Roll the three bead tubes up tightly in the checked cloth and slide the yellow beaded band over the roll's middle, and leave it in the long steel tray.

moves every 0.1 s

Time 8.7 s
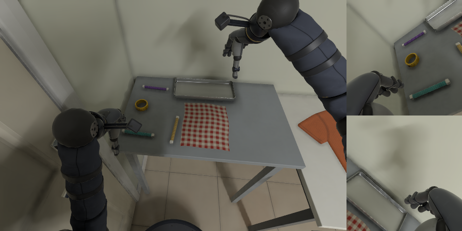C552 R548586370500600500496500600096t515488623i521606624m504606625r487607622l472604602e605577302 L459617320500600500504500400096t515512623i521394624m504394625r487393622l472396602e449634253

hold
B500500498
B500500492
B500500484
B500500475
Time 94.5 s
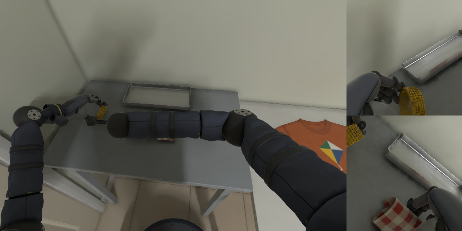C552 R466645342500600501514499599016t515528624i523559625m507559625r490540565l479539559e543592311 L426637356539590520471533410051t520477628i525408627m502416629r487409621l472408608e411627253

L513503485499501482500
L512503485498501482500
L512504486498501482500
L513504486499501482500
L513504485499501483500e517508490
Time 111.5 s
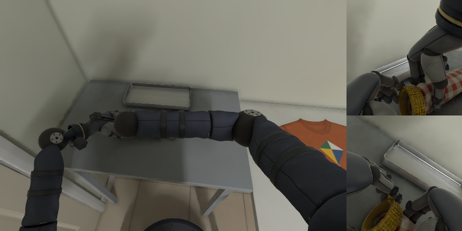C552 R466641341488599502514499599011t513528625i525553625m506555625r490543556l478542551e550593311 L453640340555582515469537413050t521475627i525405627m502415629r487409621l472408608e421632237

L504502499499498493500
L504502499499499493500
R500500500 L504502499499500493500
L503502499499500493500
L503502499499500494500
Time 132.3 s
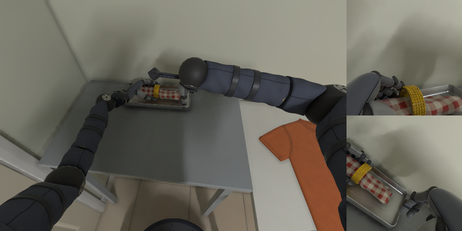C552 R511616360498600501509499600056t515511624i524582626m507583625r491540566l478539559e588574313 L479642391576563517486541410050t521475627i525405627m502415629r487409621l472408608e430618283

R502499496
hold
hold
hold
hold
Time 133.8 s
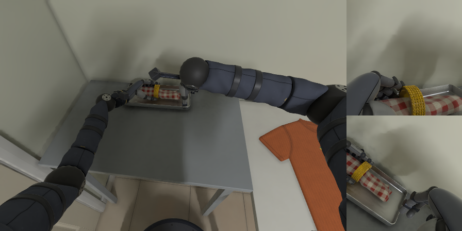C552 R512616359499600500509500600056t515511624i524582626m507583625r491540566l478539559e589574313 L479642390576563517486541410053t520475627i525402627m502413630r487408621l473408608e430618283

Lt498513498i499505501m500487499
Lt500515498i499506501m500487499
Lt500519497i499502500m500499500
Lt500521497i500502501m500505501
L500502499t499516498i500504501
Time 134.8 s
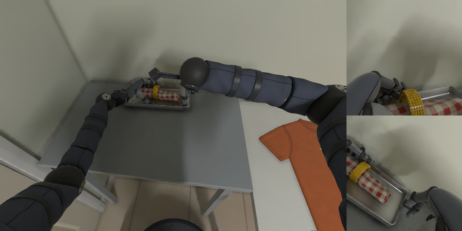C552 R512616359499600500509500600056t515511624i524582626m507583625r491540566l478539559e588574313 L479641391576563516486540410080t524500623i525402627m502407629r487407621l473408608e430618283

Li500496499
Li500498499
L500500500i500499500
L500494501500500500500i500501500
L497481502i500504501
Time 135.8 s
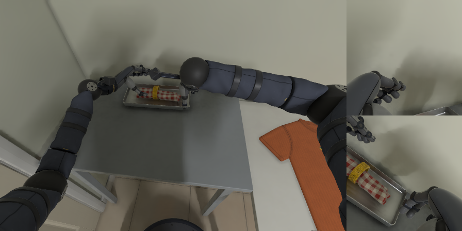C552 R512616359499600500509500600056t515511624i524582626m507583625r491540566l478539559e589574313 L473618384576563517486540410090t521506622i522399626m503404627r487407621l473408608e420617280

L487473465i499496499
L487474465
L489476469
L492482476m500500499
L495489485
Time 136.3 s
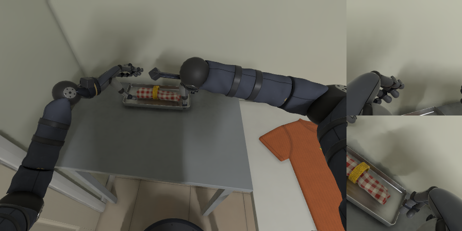C552 R512616359499600500509500600056t515511624i524582626m507583625r491540566l478539559e589574313 L467607368576563517487540410091t521506622i521396625m504404625r487407621l473407608e408619268

hold
hold
hold
hold
hold
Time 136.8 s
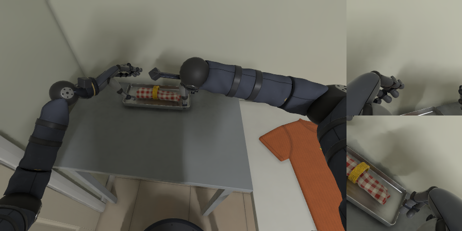C552 R512616359499600500509500600056t515511624i524582626m507583625r491540566l478539559e589574313 L467606367576563516486540410091t521506622i521396625m504404625r487407621l473407608e407619267

hold
hold
hold
hold
hold
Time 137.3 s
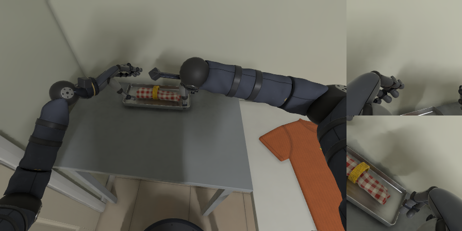C552 R512616359499600500509500600056t515511624i524582626m507583625r491540566l478539559e589574313 L467606367576563516486540410091t521506622i521396625m504404625r487407621l473407608e407619267

done
